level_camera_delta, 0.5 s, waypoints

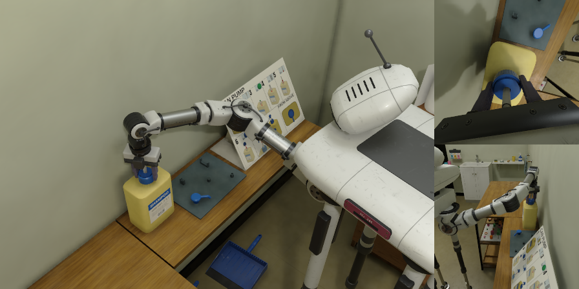R -245 1162 1073, 2 100 2, 98 -1 -20, 53. Base. Camera 1377, 0 69 72, 100 1 0

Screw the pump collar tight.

R499500500501573503515 B500500500
